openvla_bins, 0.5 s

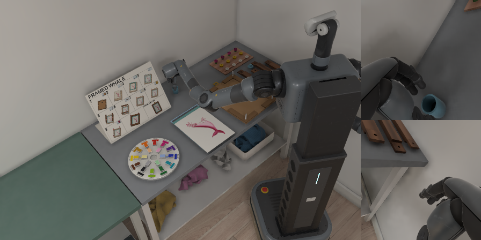R 761 -84 1971, 9 68 73, 28 -72 64, 96, tips 17 -13 122, 29 106 123, 6 107 125, -18 107 121. L -35 -216 2139, 10 69 72, 9 71 -70, 47, tips 17 -15 123, 26 -79 125, 6 -79 125, -13 -41 67. Base. Camera 2252, -10 -69 -72

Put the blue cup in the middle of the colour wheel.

128 128 128 128 128 128 255 128 128 128 128 128 128 128 128 128 128 128 128 131 140 143 128 128 128 93 128 123 128 127 133 128 128 133 128 128 128 128 128 128 128
